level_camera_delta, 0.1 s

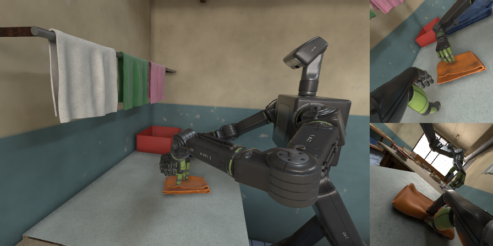R 22 459 847, 1 87 -50, 2 -50 -87, 3, tips 15 35 125, 21 52 126, 6 53 127, -13 48 122, -28 49 109. L -23 356 656, -3 100 8, 40 9 -91, 49, tips 14 -15 125, 21 -79 125, 4 -79 125, -13 -80 121, -28 -82 109. Base. Camera 487, 1 21 98, 100 -4 0

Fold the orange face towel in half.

R500482494500500500497t505539480i498477489m499487493r500499500l500500500 L500500500500500500499t500500500i500500500m500499500r500500500l500501500 B500500500
